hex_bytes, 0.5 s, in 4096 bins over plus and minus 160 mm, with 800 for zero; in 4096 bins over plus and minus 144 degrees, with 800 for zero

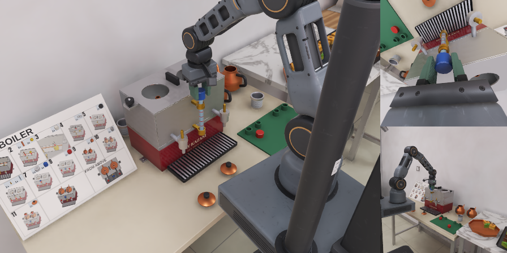R 5 585 889, 0 100 0, -87 0 -50, 33. Base. Camera 1604, -3 63 77, 100 5 0

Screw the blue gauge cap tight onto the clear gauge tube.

8008028FC800800800FFF800800800
